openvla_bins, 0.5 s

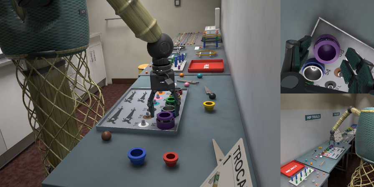R 87 61 832, 10 93 35, -99 6 10, 74. Base. Camera 431, -9 -93 -35

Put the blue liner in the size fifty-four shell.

94 145 64 128 128 128 169 128 128 128
